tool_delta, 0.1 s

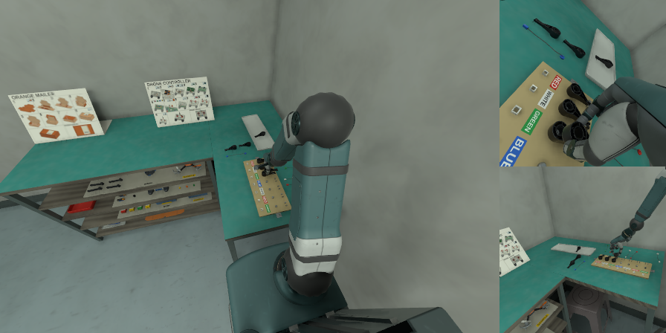R 91 672 565, 1 100 0, -8 0 100, 14, tips 15 28 125, 15 68 126, 7 44 66. Base. Head -14 49. Camera 746, 0 75 66, 100 0 0

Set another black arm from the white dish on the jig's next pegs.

R499465513501501502486t500506499i500494499m500500500 B500500500
